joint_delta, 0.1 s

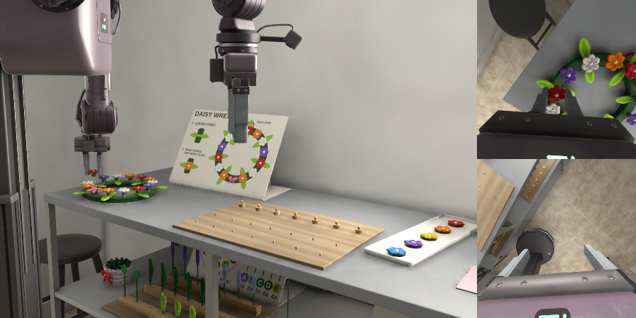R joints -31 120 23 122 -66 16 139, 393 -328 331, 0 0 -100, 0 -100 0, 110. L joints -1 3 106 87 -10 -91 -14, -25 607 66, 0 0 -100, 99 -14 0, 32. Torso joints 850. Base. Camera 322 -1132 434, 9 98 -18, 100 -9 1

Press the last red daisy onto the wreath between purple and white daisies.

L500489502497493514490494 B500500500
